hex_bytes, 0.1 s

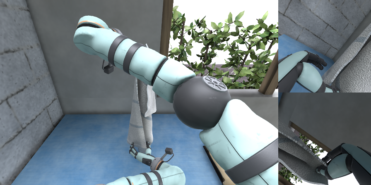R 16 92 496, 92 26 28, -29 0 96, 0, tips 16 33 104, 18 44 104, 3 38 105. L 5 523 448, -14 14 98, 99 0 14, 57, tips 13 -5 105, 18 -74 105, 3 -74 105. Base. Head 0 26. Camera 1501, 0 47 88, 100 0 0

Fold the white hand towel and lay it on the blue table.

800800800800800800FFF8008008008008008008008008008008008008008008004B9800800800800800800800800800800800800800800
